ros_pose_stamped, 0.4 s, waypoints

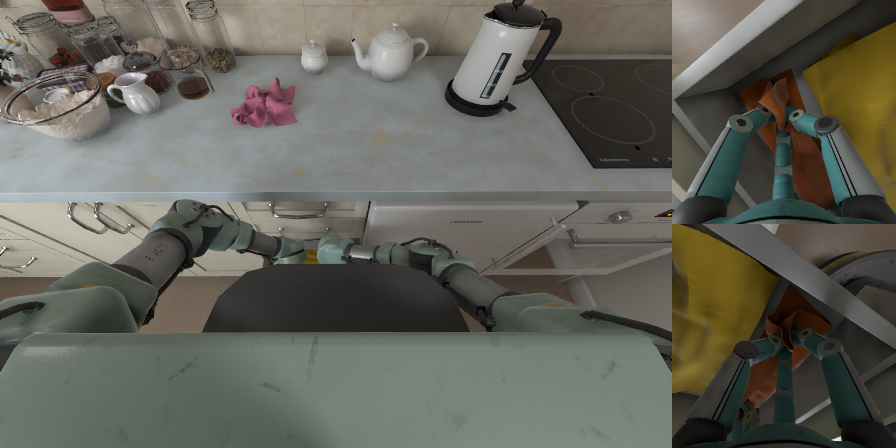R 359 12 512, -5 0 -100, -100 -1 5, 0, tips 0 -3 148, 9 8 148, -5 4 148. L 357 190 512, -6 27 -96, 100 2 -6, 2, tips 0 7 148, 8 -5 147, -8 -6 148. Base. Head 0 60. Camera 92 1 1386, 50 0 -87, 0 -100 0
right_pose: {position: {x: 0.3585, y: 0.0115, z: 0.5124}, orientation: {x: 0.709, y: -0.705, z: -0.019, w: 0.018}}
right_gripper: {position: 0.0000}
right_thumb: {thumb_x: 0.0000, thumb_y: -0.0034, thumb_z: 0.1476}
right_index: {index_x: 0.0093, index_y: 0.0078, index_z: 0.1479}
right_middle: {middle_x: -0.0055, middle_y: 0.0042, middle_z: 0.1479}
left_pose: {position: {x: 0.3567, y: 0.1896, z: 0.5116}, orientation: {x: -0.696, y: -0.704, z: -0.077, w: 0.118}}
left_gripper: {position: 0.0015}
left_thumb: {thumb_x: 0.0000, thumb_y: 0.0071, thumb_z: 0.1476}
left_index: {index_x: 0.0076, index_y: -0.0053, index_z: 0.1472}
left_middle: {middle_x: -0.0081, middle_y: -0.0057, middle_z: 0.1482}
base: {forward: 0.0000, left: 0.0000, turn_left: 0.000}
head: {pan: -0.002, tilt: 1.046}

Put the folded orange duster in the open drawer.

right_pose: {position: {x: 0.3473, y: 0.0119, z: 0.5382}, orientation: {x: 0.708, y: -0.705, z: -0.026, w: 0.030}}
right_gripper: {position: 0.0551}
right_thumb: {thumb_x: 0.0000, thumb_y: 0.0322, thumb_z: 0.1183}
right_index: {index_x: -0.0309, index_y: -0.0185, index_z: 0.1044}
right_middle: {middle_x: 0.0330, middle_y: -0.0190, middle_z: 0.1035}
left_pose: {position: {x: 0.3480, y: 0.1908, z: 0.5382}, orientation: {x: -0.693, y: -0.706, z: -0.076, w: 0.125}}
left_gripper: {position: 0.0520}
left_thumb: {thumb_x: 0.0000, thumb_y: -0.0286, thumb_z: 0.1194}
left_index: {index_x: -0.0305, index_y: 0.0175, index_z: 0.1060}
left_middle: {middle_x: 0.0336, middle_y: 0.0193, middle_z: 0.1034}
base: {forward: -0.0001, left: 0.0000, turn_left: 0.000}
